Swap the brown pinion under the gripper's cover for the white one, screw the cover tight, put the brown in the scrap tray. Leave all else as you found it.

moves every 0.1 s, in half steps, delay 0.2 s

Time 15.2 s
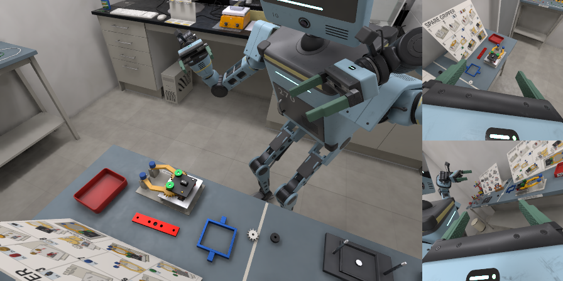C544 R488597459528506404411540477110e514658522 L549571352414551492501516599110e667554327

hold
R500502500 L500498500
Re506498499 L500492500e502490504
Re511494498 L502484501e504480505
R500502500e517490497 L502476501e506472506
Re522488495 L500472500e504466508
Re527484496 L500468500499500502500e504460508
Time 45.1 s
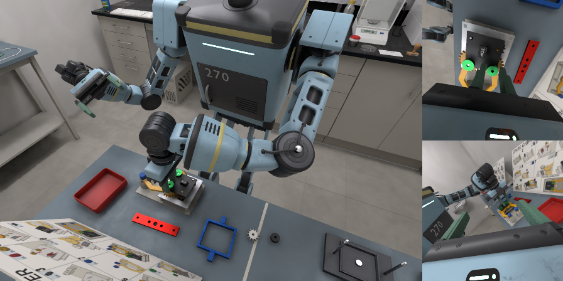C544 R421597393573506432436540435110e429641467 L471640345500600500462500408028e547598340

L500500500500570500500
L500500500500600500500
L500498500500608500500
L500500500500610500500
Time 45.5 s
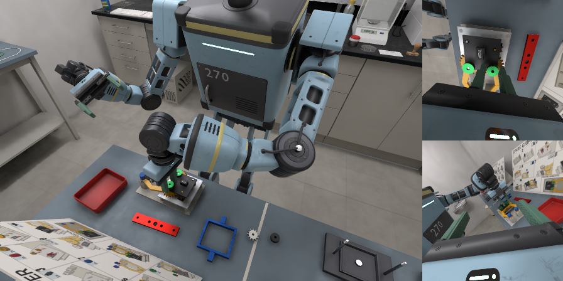C544 R421597393573506432436540435110e429641467 L471640346500600500440500420028e547597339

L500500500499610502500
L501500498499610502500
L500498500500610500500
L500500500500610500500
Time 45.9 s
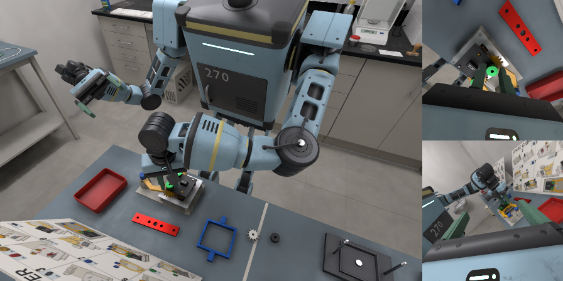C544 R421597393573506432436540435110e429641467 L471640346500600500401500489028e548593337

L497500501499612502500
L500500500499610502500
L500498500500610500500
L500500500500610500500
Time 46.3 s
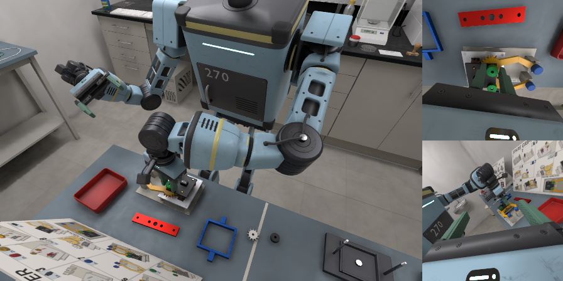C544 R421597393573506432436540435110e429641467 L471640346500600500433500574028e548588336

L500500500500612500500
L500500500499610502500
L500500500499610502500
L500500500500610500500
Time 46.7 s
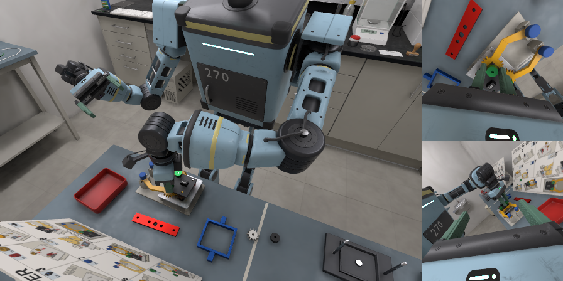C544 R421597393573506432436540435110e429641467 L471640345500600500510500600028e548585335

L500498500500610500500
L500500500499612502500
L500500500499612502500
L500500500500610500500
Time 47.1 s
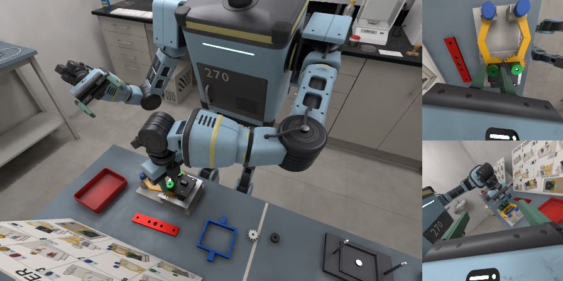C544 R421597393573506432436540435110e429641467 L471640346500600501580500560028e548583334

L500500500500610500500
L500500500500610500500
L501500498499610502500
L500500500499610502500
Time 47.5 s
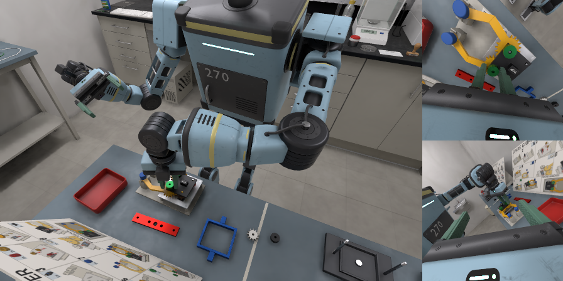C544 R421597393573506432436540435110e429641467 L471640346500600501598500480028e548581334

L500500500497610501500
L500498500498610499500
L500498500500612500500
L500500500500586500500
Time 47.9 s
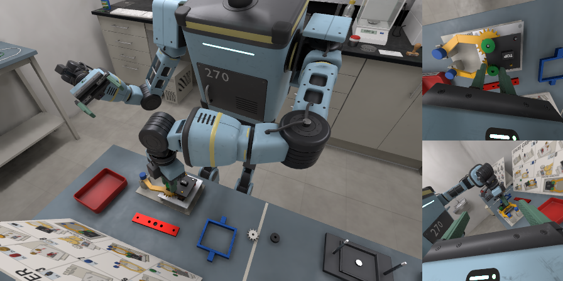C544 R421597393573506432436540435110e429641467 L471640345500600500551500414028e548579334

L500502500500540500500
hold
L500500500
hold
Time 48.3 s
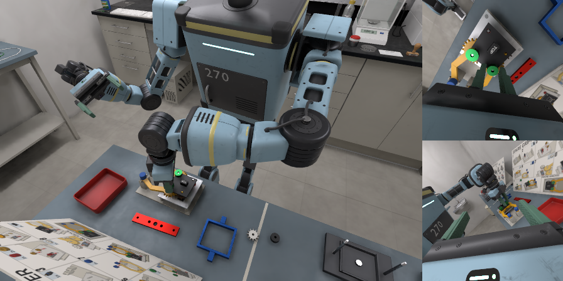C544 R421597393573506432436540435110e429641467 L471640346500600501504501400028e547578334

L500500500500500500472
hold
hold
L500500500
L500500500500474500500
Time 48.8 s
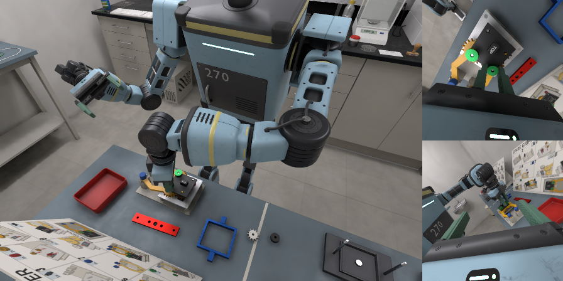C544 R421597393573506432436540435110e429641467 L471640345500600501504501400023e547578334

L500500500500430500500
L500500500500400500500
L500500500500392500500
L500500500501390498500
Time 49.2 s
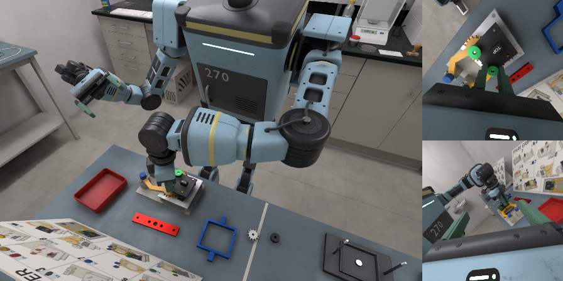C544 R421597393573506432436540435110e429641467 L471640345500600501538501407023e548579334

L500500500501390498500
L499500502500390500500
L499500502502388501500
L499500502502390501500
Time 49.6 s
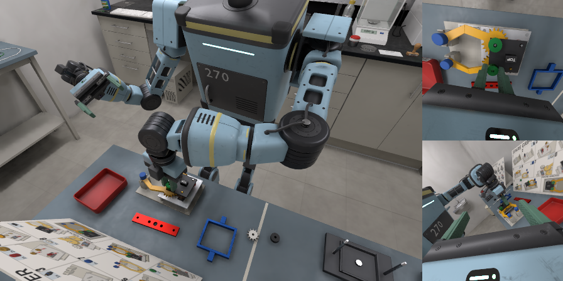C544 R421597393573506432436540435110e429641467 L471640345500600500594500465023e548581334

L499500502503390499500
L499500502502390501500
L497500501500390500500
L497500501501390498500
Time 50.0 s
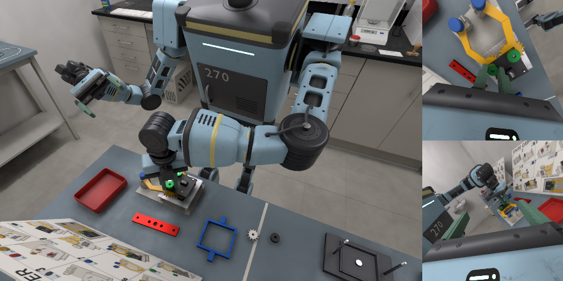C544 R421597393573506432436540435110e429641467 L471639345500600501589500546023e548583334

L497500501502388501500
L497500501502388501500
L497500501502390501500
L497500501500390500500
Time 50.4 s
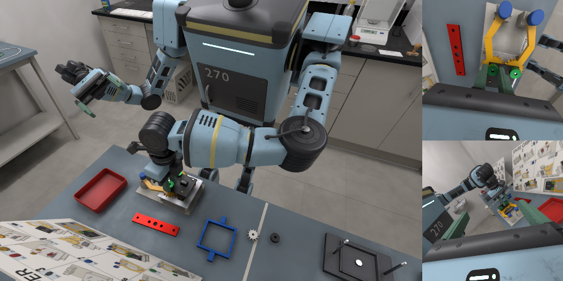C544 R421597393573506432436540435110e429641467 L471639345500600500525500597023e548585335

L496500499502388501500
L496500499502390501500
L497500498502390501500
L497500498502388501500
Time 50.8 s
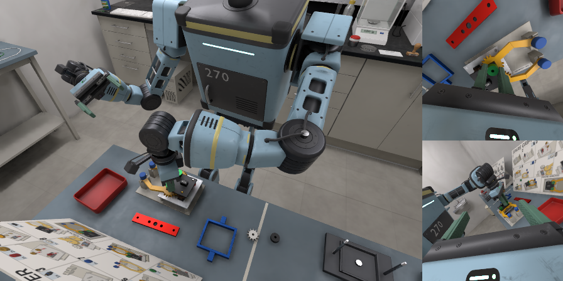C544 R421597393573506432436540435110e429641467 L471639346500600500445500584023e548588335

L497500498500388500500
L497500498500390500500
L498500499502390501500
L498500499502390501500
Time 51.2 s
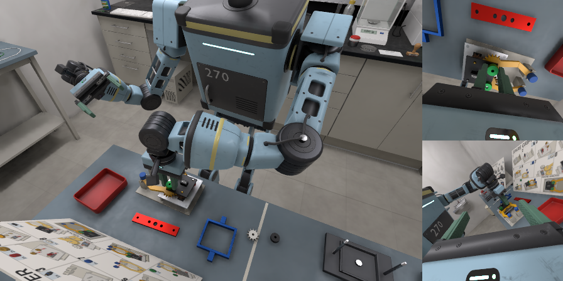C544 R421597393573506432436540435110e429641467 L471639346500600500401500515023e548591336

L498500499500388500500
L498500499500388500500
L499500497501390498500
L501500498500416500510
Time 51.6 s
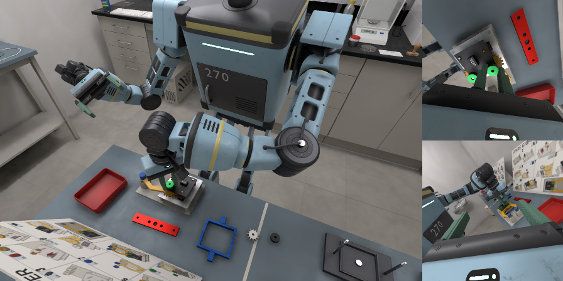C544 R421597393573506432436540435110e429641467 L471639346500600500416500446023e547594337

L501500498500460500505
hold
hold
L499500502500524500500
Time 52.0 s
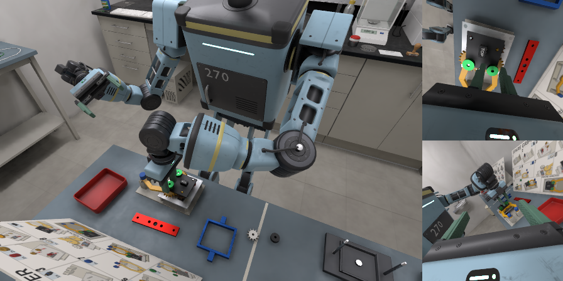C544 R421597393573506432436540435110e429641467 L471639345500600500461500408028e547597339

L499500502500568500500
L500500500500600500500
L501500498500610500500
L500500500500612500500
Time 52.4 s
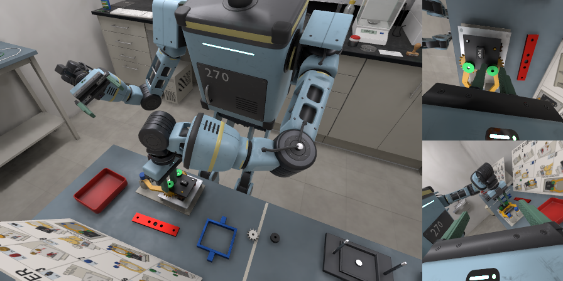C544 R421597393573506432436540435110e429641467 L471639346500600500441500419028e547596338

L500500500499610502500
L500500500499610502500
L500500500500610500500
L498498499500610500500
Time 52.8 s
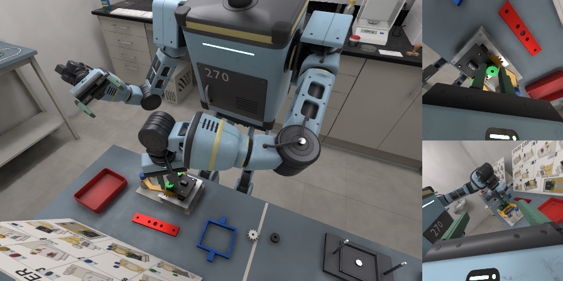C544 R421597393573506432436540435110e429641467 L471639345500600500401500489028e548591337

L500500500500612500500
L500500500499612502500
L500500500499610502500
L500498500500608500500
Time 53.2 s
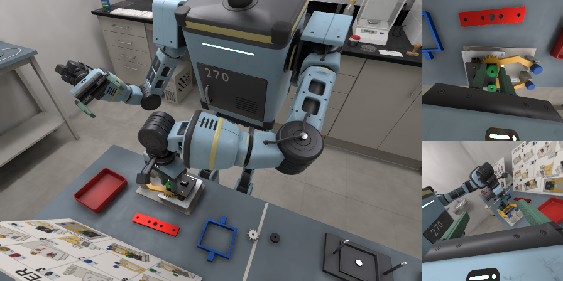C544 R421597393573506432436540435110e429641467 L471639345500600501433500574028e548587335

L500500500500610500500
L500500500499612502500
L500500500499610502500
L500498500500610500500
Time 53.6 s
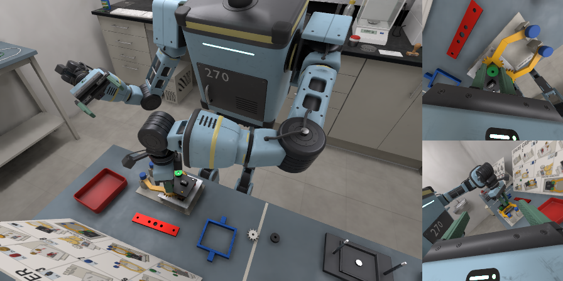C544 R421597393573506432436540435110e429641467 L471639346500600501510499599028e548584335

L500500500500610500500
L500500500500610500500
L500500500499610502500
L500500500499610502500
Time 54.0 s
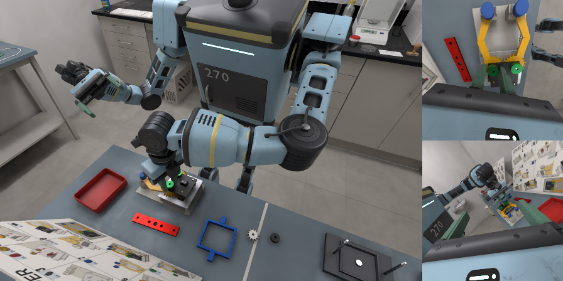C544 R421597393573506432436540435110e429641467 L471639346500600501580500560028e548582334

L500500500500612500500
L500500500500610500500
L500500500499610502500
L500500500497610501500
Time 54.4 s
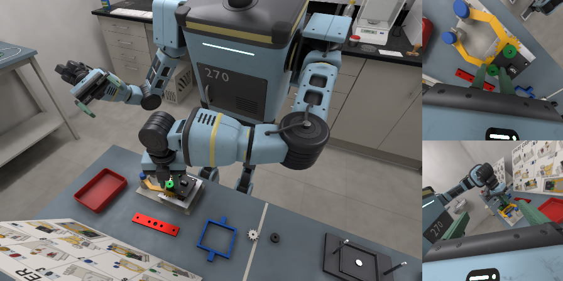C544 R421597393573506432436540435110e429641467 L471639346500600501598500480028e548580334

L500500500498612499500
L500500500500612500500
L500500500500612500500
L500500500500584500500
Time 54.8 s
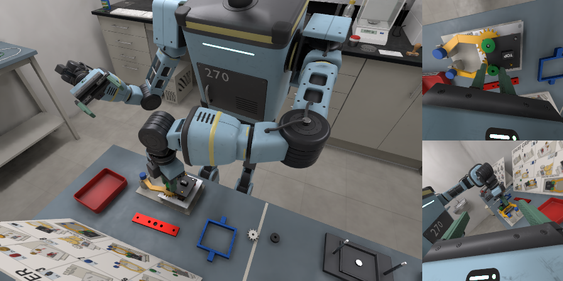C544 R421597393573506432436540435110e429641467 L471639346500600500551500414028e548578334

L500500500500540500500
hold
hold
L500500500500500500472
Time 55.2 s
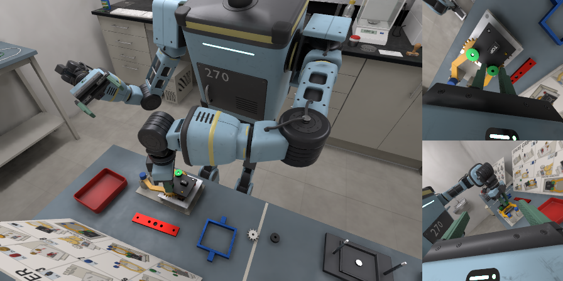C544 R421597393573506432436540435110e429641467 L471639346500600501504501400028e547578334

hold
hold
hold
hold
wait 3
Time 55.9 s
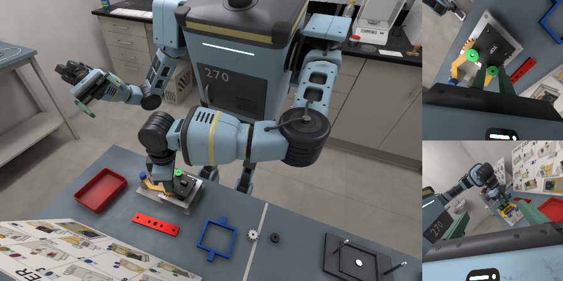C544 R421597393573506432436540435110e429641467 L471639345500600501504501400023e547578334

L500500500500492500500
L500500500500454500500
L500500500500412500500
L500500500500394500500
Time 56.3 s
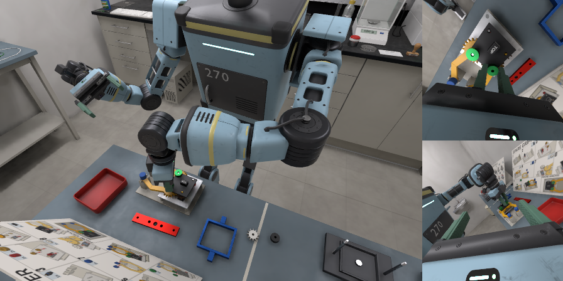C544 R421597393573506432436540435110e429641467 L471639345500600501511501401023e547578334

L500500500500390500500
L500500500501390498500
L499500502503390499500
L499500502502390501500
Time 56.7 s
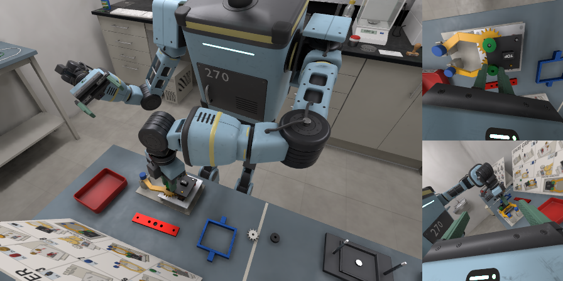C544 R421597393573506432436540435110e429641467 L471639345500600500585500447023e548580334

L499500502500390500500
L499500502500390500500
L499500502502392501500
L497500501502390501500
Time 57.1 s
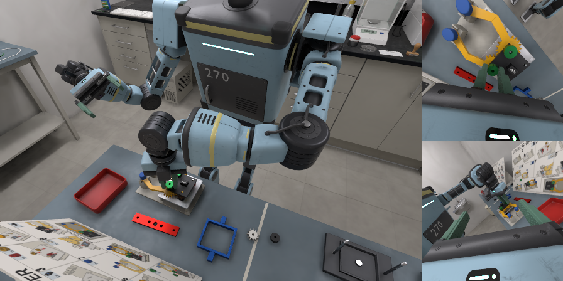C544 R421597393573506432436540435110e429641467 L471639345500600500599500516023e548581334

L497500501502390501500
L497500501502388501500
L497500501503390499500
L497500501503390499500
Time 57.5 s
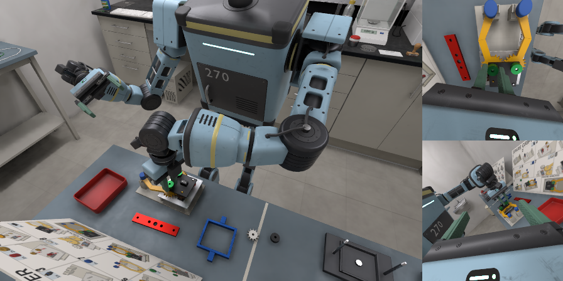C544 R421597393573506432436540435110e429641467 L471639345500600500545500589023e548583334

L497498501502388501500
L497498501500388500500
L496498499500390500500
L496496499502390501500
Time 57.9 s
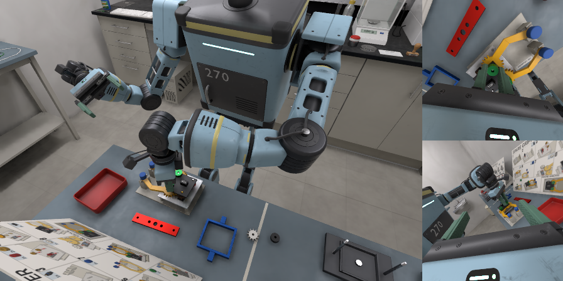C544 R421597393573506432436540435110e429641467 L471639346500600500474500596023e548585335

L497496498502390501500
L498496499500390500500
L498498499500398500500
L498498499500436500500
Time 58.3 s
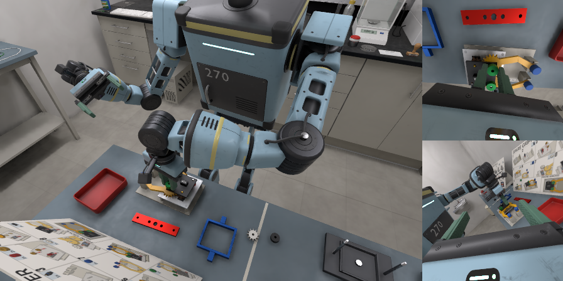C544 R421597393573506432436540435110e429641467 L471638346500600501407500536023e548589336

L498500499500476500500
hold
hold
L500486500500506500500
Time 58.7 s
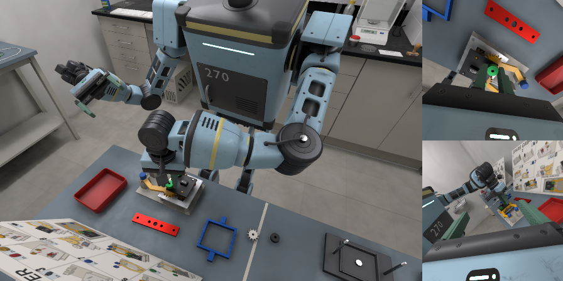C544 R421597393573506432436540435110e429641467 L471638346500600501400500508023e548590336

L503472499500510500500
L514466497498520499500
L527470496498530499500
L542482491501536498500
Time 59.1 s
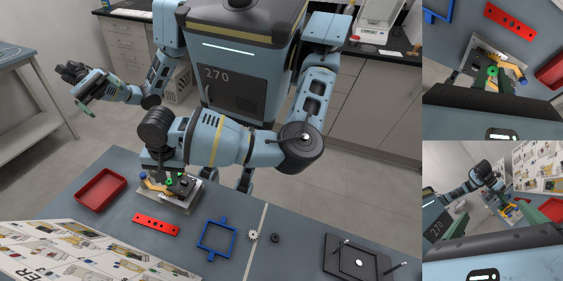C544 R421597393573506432436540435110e429641467 L471634345500600501401500513023e548588336

L554492490501538498500
L561498487500536500500
L561500487500536500500
L560500489501536498500
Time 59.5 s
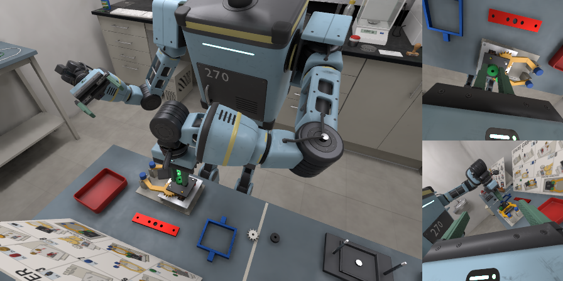C544 R421597393573506432436540435110e429641467 L483631343500600500409500542023e559586331

L559500491501536498500
L557504490500536500500
L554508490500534500500
L549514491500534500500
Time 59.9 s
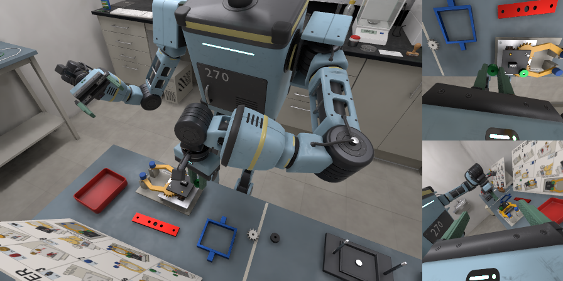C544 R421597393573506432436540435110e429641467 L494631341501600500422500563023e568585329

L539522492500536500500
L528532494500536500500
L519542496500536500500
L511550498500536500500
